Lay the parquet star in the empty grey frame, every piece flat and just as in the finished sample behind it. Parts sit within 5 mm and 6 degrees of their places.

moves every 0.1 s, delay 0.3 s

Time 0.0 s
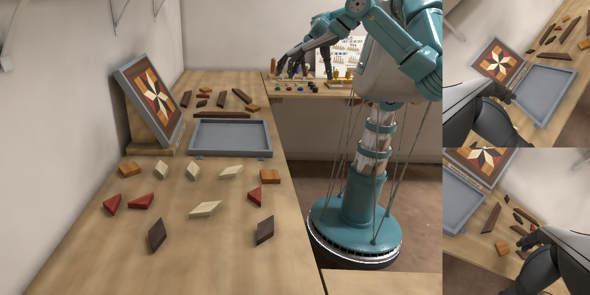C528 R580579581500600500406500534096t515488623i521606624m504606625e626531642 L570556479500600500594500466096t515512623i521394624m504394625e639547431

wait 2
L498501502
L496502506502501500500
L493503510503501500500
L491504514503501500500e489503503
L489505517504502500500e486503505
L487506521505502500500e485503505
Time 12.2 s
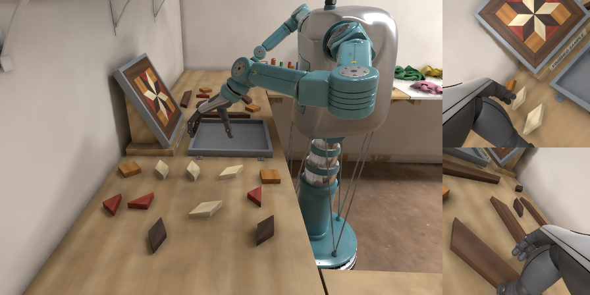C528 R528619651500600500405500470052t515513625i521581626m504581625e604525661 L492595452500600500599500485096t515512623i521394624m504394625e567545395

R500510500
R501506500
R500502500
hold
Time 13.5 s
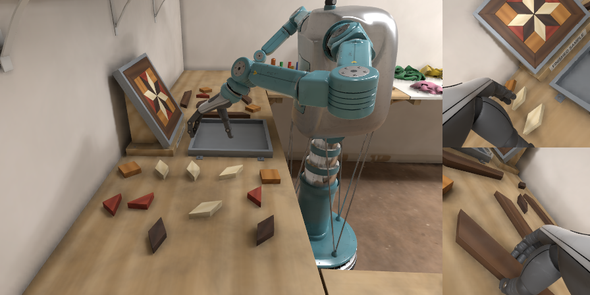C528 R529625651500600500405500470037t515522624i521573625m504574625e603528662 L492595452500600500599500485096t515512623i521394624m504394625e567545395

R498482496
R496476490500501500500m500493498
R493477479500502500500
R490481470500502500500
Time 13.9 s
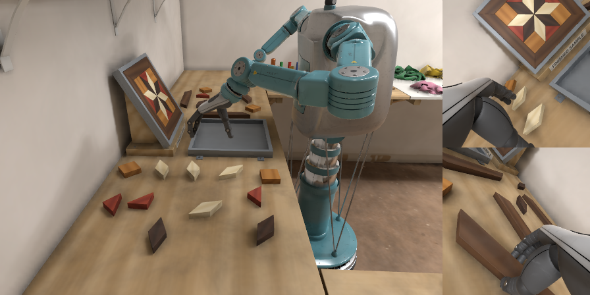C528 R528623650500600500405500470034t515523624i521572625m504573625e603526661 L492595452500600500599500485096t515512623i521394624m504394625e567545395

R487489462499503499500
R485496459499503500500
R482500455500504501500
R481500450500504500500
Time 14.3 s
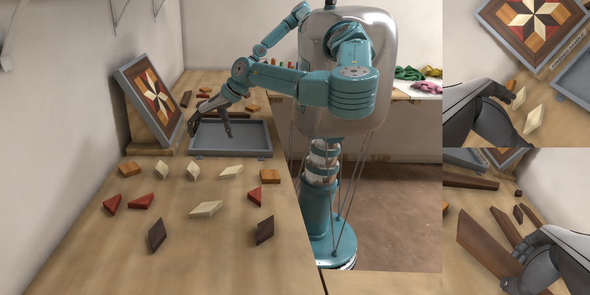C528 R526614642500600500404500472034t515523624i521572625m504572625e603521661 L492595452500600500599500485096t515512623i521394624m504394625e567545395

R480499447500504500500
R480499446500504501500
R480499446500504501500
R480499446500504500500e457542485
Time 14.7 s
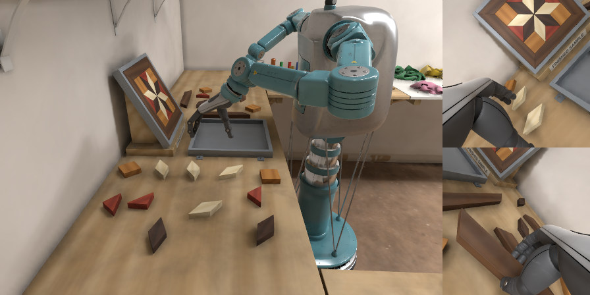C528 R519613623501600500403501477034t515523624i521572625m504572625e597531662 L492595452500600500599500485096t515512623i521394624m504394625e567545395

R480500446500504500500
R480500446500504500500
R481500446500504500500
R481499446500503500500
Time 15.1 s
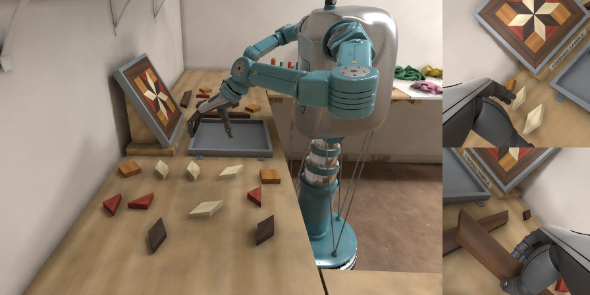C528 R510613600500600500402500483034t515523624i521572625m504572625e582549658 L492595452500600500599500485096t515512623i521394624m504394625e567545395

R481500445500503500500e456527457
R481500445500504501500e458522453
R481499445500504501500e462518450
R481499446499504500500e467514448
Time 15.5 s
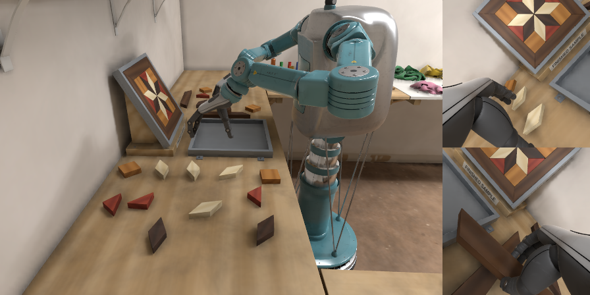C528 R501613577500600500401500488034t515523624i521572625m504572625e562566644 L492595452500600500599500485096t515512623i521394624m504394625e567545395

R480500446499503500500e471509446
R480500446500503501500e474505445
R481499445500504501500e477502443
R481499445500504500500e481499442
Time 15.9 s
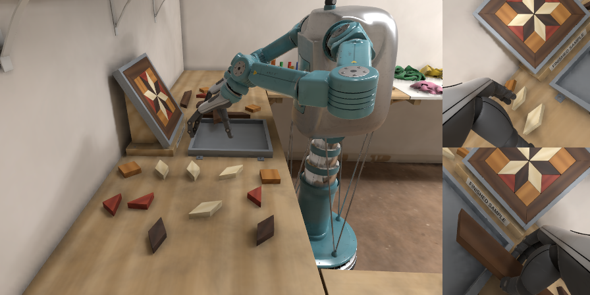C528 R493613554500600500400500494034t515523624i521572625m504572625e546574623 L492595452500600500599500485096t515512623i521394624m504394625e567545395

R483501450500503500500e487496446
R485503458499503501500e492495455
R489505469499503501500
R492507480
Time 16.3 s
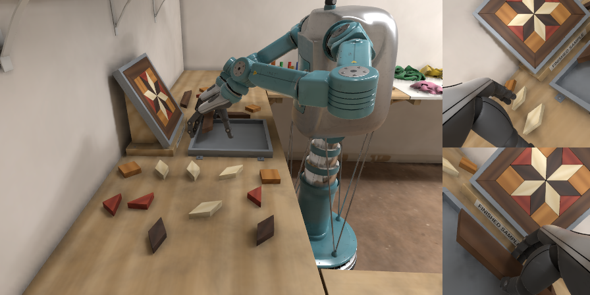C528 R485613531501600500400501500034t515523624i521572625m504572625e535575599 L492595452500600500599500485096t515512623i521394624m504394625e567545395

R496506489
R499503496
hold
hold
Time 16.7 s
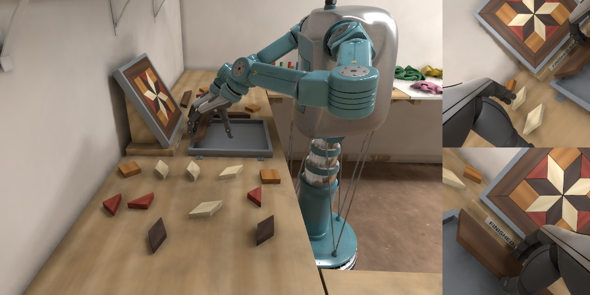C528 R479615517500600500400500504034t515523624i521572625m504572625e533573584 L492595452500600500599500485096t515512623i521394624m504394625e567545395

R500502500501500500500
R500504500502501500500
R500505500
R500504500
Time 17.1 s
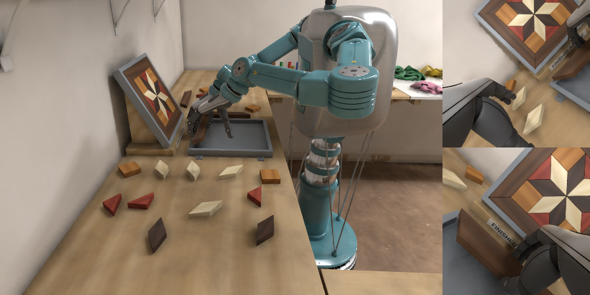C528 R479616516500600500400500504034t515523624i521572625m504572625e533573583 L492595452500600500599500485096t515512623i521394624m504394625e567545395

R500504500
R500504500
R500504500
R499504500t501513497i500491498m500495498
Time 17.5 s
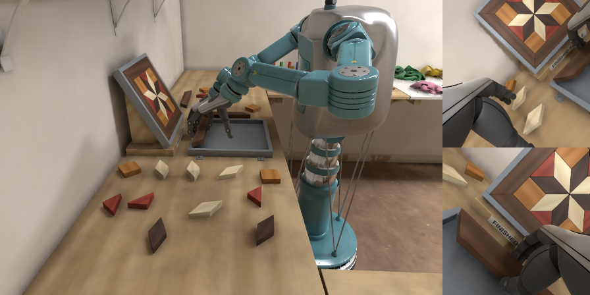C528 R479618516500600502400500505034t515523624i521572625m504572625e534574581 L492595452500600500599500485096t515512623i521394624m504394625e567545395

Rt500505499i500497499m500498499
Rt500499500i500501500m500501500
Rt500499500i500502500m500502500
Rt500499500i500502500m500502500
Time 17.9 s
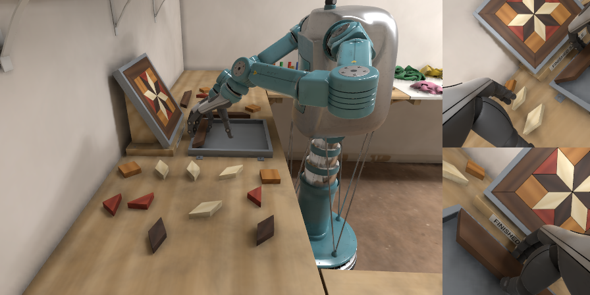C528 R479620516500600502400500505034t515522624i521572625m504572625e534574581 L492595452500600500599500485096t515512623i521394624m504394625e567545395

Rt500498500i500503500m500503500
Rt500497500i500503500
Ri500503500
R501500500500500501500m500501500
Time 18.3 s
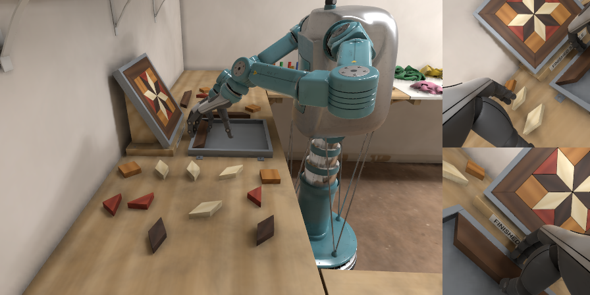C528 R479620516500600502400500505038t515521624i521574625m504574625e534574581 L492595452500600500599500485096t515512623i521394624m504394625e567545395

R502502500501500508500
R504504500501499515500t500499500i500499500
R503504500500499514500i500499500
R500502500500500509500
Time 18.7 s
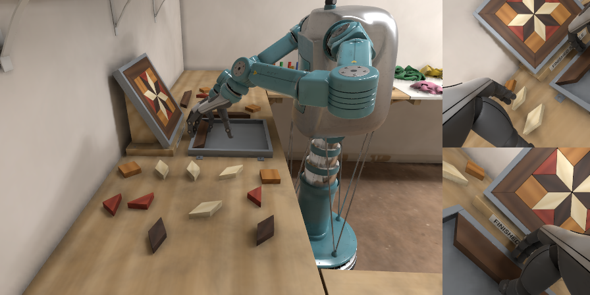C528 R479620516498600502400498505043t515518624i521577625m504576625e534574581 L492595452500600500599500485096t515512623i521394624m504394625e567545395

R497502500500500505500i500501500
R497501500500500502500
hold
Rt501500500
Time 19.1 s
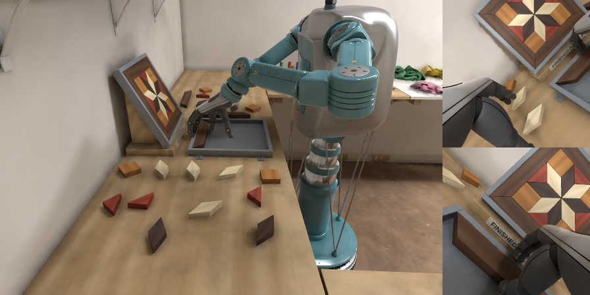C528 R479621516481598502402481504044t515517624i521576625m504577625e537578584 L492595452500600500599500485096t515512623i521394624m504394625e567545395

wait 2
R501494500500500494500
R502487500500500489500t500497500i500503500m500504500 L500500502500501500500t500498501i500502501m500503500
R501481504500500492500e491488503 L501502511500504500500t500492501i500508501m500508500
R498479510500500497500 L501504522500509500500t500489501i500511501m500512500
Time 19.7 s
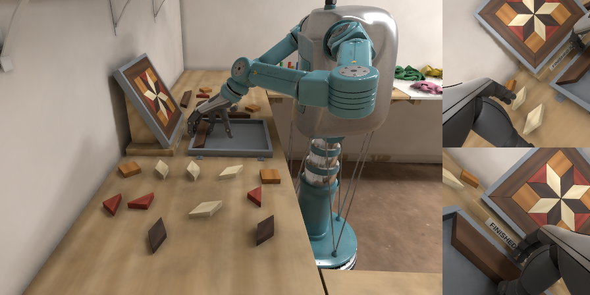C528 R478621516480598502402480504046t515516624i521577625m504577625e537578584 L492595452500600500599500485096t515512623i521394624m504394625e567545395

R494486521 L502506536500514500500t500488500i500513500m500512500
R492494530500500499500 L503508548500517500500t500488500i500511500m500512500
R490500541 L503511558500519500500t500488500i500511500m500512500
R487500549499499498500 L504512563500520500500t500497500i500501500m500501500
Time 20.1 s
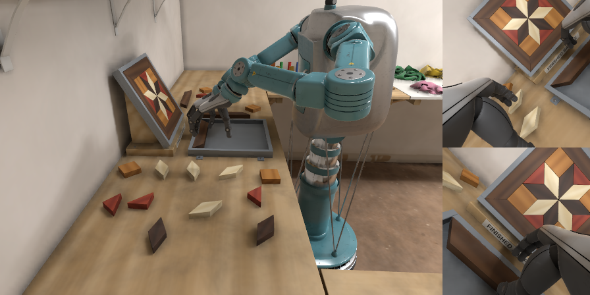C528 R479614518490599502401490504051t515514624i521580625m504580625e534574585 L492596456500600500598500479088t515505624i521403626m504401625e565547396

R486501554e506494545 L504511565500521500500t500491500i500505500m500502500
R486500554e507491543 L504511564500521500500t500498500i500502500m500503500
R486500553500500499500 L504511564500520500500t500496500i500504500m500505500
R486500553500500498500 L504511564500520500500t500498500i500503500m500505500e469514542
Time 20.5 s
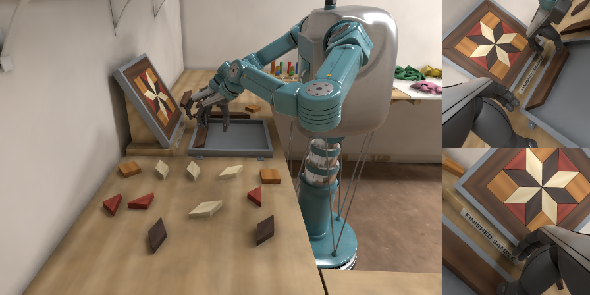C528 R475613534492600502400492503052t515514624i521580625m504581625e535573599 L494600480500600500588500453062t515492624i521415626m504414625e553557406

R486500554 L504512564501521500500t500490499i500506499m500502499e471511544
R486500554500499499500 L504511564501521501500t500499500i500502500m500502500e474510547
R487500554 L504511564500520501500e477508550
R486499554500500499500 L504511565500520500500
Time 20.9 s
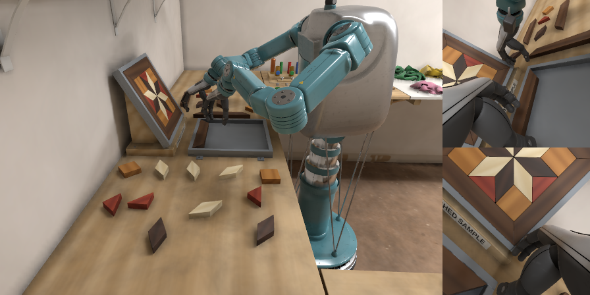C528 R469613557494600501400494503052t515514624i521580625m504581625e539570616 L495605507501600499570499429055t515488624i521418626m504418625e539565423

R486500554500500499500 L504511564501520500500
R486501553499500499500 L504511564501521500500
R486500553499500499500 L503507564501521500500
R486500554500499499500 L503502563501520501500
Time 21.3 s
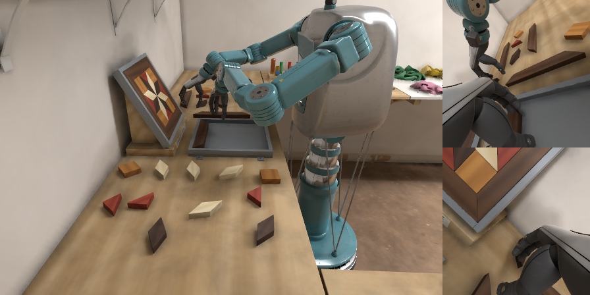C528 R463613580495600501400495502052t515514624i521580625m504581625e544565629 L497610535500600499545499411051t515486624i521420625m504420625e529568444

R486500554500499499500 L504500555501518501500e497487556
R486500553500500499500 L504502544500516500500e498482548
R486499553500500499500 L502512530500512500500e500485536
R487501552 L500521518500508501500e503492525
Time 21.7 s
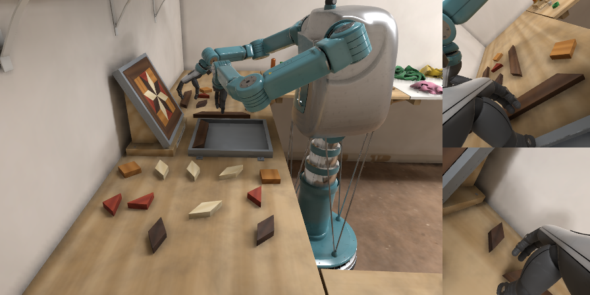C528 R457613603497600500400497501052t515514624i521580625m504581625e548562636 L499613562500600500516500401052t515486624i521420626m504420625e524567470

R488507545500500499500 L499516507501504501500e503498512
R490514536 L499506502
R493514525501499499500
R496513516
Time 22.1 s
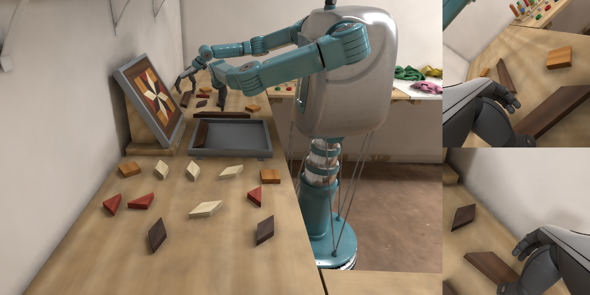C528 R451613626499600500400499501052t515514624i521580625m504581625e548558637 L500618576500600499498499400052t515486624i521420626m504420625e525561487

R498507507
R500503502
hold
hold
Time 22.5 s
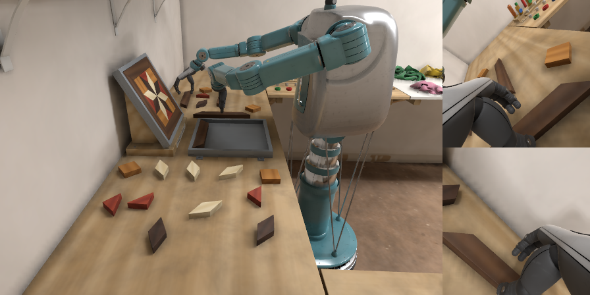C528 R448619637500600500400500500052t515514624i521580625m504581625e543558632 L500619577500600500496500400052t515486624i521420626m504420625e525561488

R500500500 L500507500
L500514500499500499500
L500515500
L500511500
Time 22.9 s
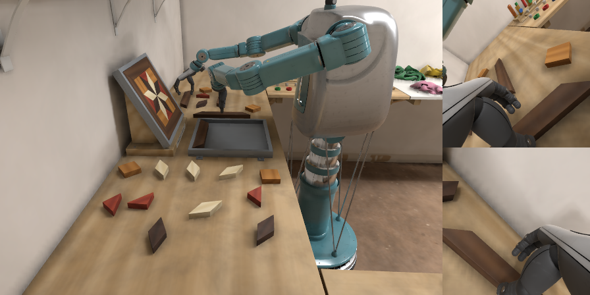C528 R448619638500600500400500500052t515513624i521580625m504581625e543558632 L500620577500600500497500400052t515486624i521420626m504420625e525561488

hold
hold
L500500500
Lt500495500i500506500m500506500
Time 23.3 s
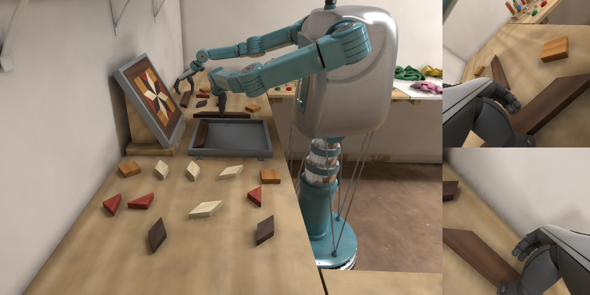C528 R448619638500600500400500500052t515513624i521580625m504581625e543558632 L500625577501600499496500400052t515486624i521420626m504420625e527564490

Lt500489500i500511500m500511500
Lt500497500i500502500m500501500
Lt500491499i500505499m500502499
Lt501486497i500508498m500503499
Lt501480495i500513497m500508498
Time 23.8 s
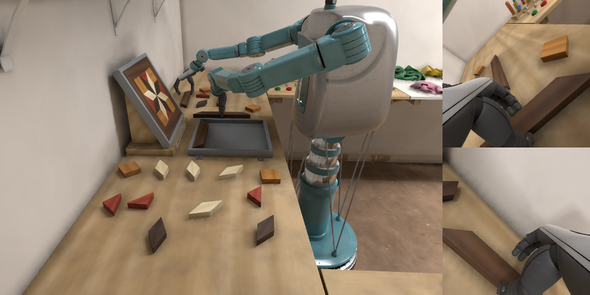C528 R448619638500600500400500500052t515513624i521580625m504581625e543558632 L500625577501600499496499400039t515480625i521427626m504427625e527564490

Lt501483496
Lt501483496i499514497m500507498
L500497500
L500493500
L500486497501500501500t502482496m500506499
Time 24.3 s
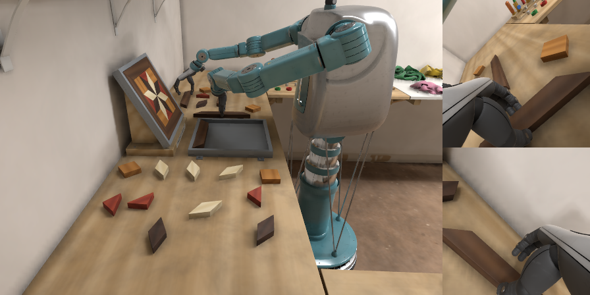C528 R448619638500600500400500500052t515513624i521580625m504581625e543558632 L500625577501600499497499400035t515477624i521428625m504427625e527564490

L501478493
L501475484
L502478475
L503485463e490494458
